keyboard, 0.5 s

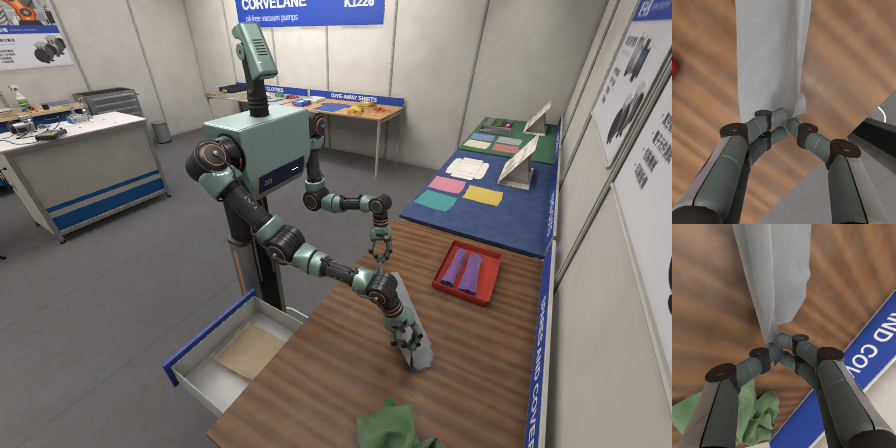R 216 801 561, 43 90 -10, 90 -42 13, 0, tips 0 -12 144, 12 -1 146, -12 1 145. L 175 802 966, 5 97 -22, -99 2 -11, 0, tips 0 12 145, 12 -4 147, -12 -4 146. Base. Camera 1716, -1 55 84, 100 2 0

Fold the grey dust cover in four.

R> a27 f25 s3 i1 j2 L> a27 f25 s3 k1 j4
